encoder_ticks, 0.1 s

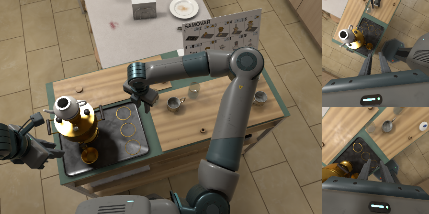R joints 112 37 -108 118 -77 78 126, 517 -157 273, 0 0 -100, -76 -65 0, 33. L joints 133 47 -82 133 -50 85 -144, 355 149 497, 14 -20 -97, -82 -58 0, 26. Torso joints 752. Base. Camera 52 -95 1294, 40 -12 -91, -29 -96 0
3326,2470,819,3396,1177,2936,3485,33,3559,2586,1114,3563,1479,3019,411,26,752,0,0,2048

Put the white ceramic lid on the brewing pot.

3304,2572,782,3449,1118,2927,3444,33,3559,2586,1113,3563,1479,3019,412,26,752,0,0,2048
